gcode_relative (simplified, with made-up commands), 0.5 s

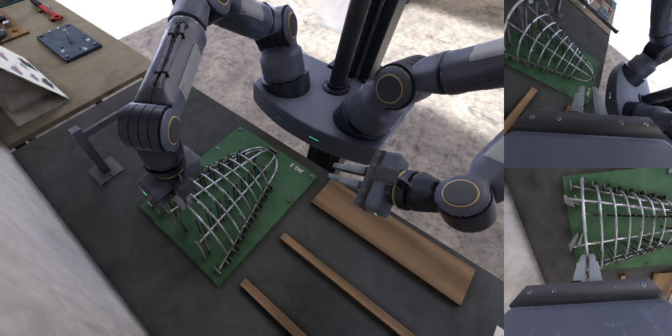R 609 -6 171, 0 1 -100, -100 0 0, 4. L 358 210 211, -7 -86 -51, -87 -20 45, 13. Base. Camera 720 299 684, -43 -40 -81, -66 75 -1

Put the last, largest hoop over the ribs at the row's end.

T1 G91 G1 X-0.9 Y-0.8 Z-20.6 A0.5 B-0.9 C0.0 S0.2
